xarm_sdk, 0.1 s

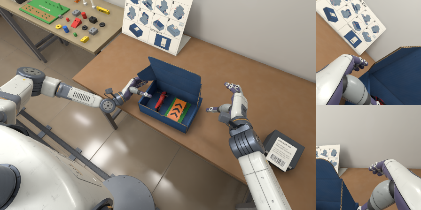R 588 -215 1007, 33 70 -63, 93 -14 33, 96, tips 15 -12 123, 21 106 124, 4 106 126, -12 107 122, -28 104 102. L 578 103 867, 56 -83 -6, -83 -55 -3, 96, tips 16 12 123, 21 -106 124, 4 -106 125, -12 -107 122, -27 -101 104. Base. Camera 177 -250 1588, 40 31 -86, 55 -83 -5
right.set_servo_cartesian([588.3, -215.0, 1007.3, 152.5, -44.7, 101.5])
right.set_gripper_position(850)
right.move_thumb(15.0, -12.0, 123.1)
right.move_index(20.7, 105.7, 124.0)
right.move_middle(3.7, 105.9, 125.6)
right.move_ring(-12.4, 106.9, 121.5)
right.move_little(-28.0, 104.1, 102.4)
left.set_servo_cartesian([578.1, 102.8, 867.0, -151.6, -86.1, -84.7])
left.set_gripper_position(850)
left.move_thumb(15.8, 12.3, 122.9)
left.move_index(20.7, -105.5, 124.1)
left.move_middle(4.1, -106.1, 125.2)
left.move_ring(-12.4, -106.9, 122.0)
left.move_little(-27.4, -101.3, 103.9)
base.move(0.0, 0.0, 0.0)

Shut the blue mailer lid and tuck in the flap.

right.set_servo_cartesian([586.2, -211.3, 1004.6, 152.1, -46.1, 101.2])
right.move_thumb(14.9, -12.0, 122.6)
right.move_index(20.8, 105.3, 124.6)
right.move_middle(4.1, 105.6, 125.4)
right.move_ring(-12.3, 106.4, 121.4)
right.move_little(-28.2, 103.6, 102.8)
left.set_servo_cartesian([576.7, 107.0, 866.0, -143.0, -85.7, -93.1])
left.move_thumb(3.8, 10.3, 121.9)
left.move_index(20.8, -105.6, 124.0)
left.move_middle(4.2, -106.3, 125.2)
left.move_little(-28.5, -104.5, 102.1)
base.move(0.0, -0.1, 0.0)
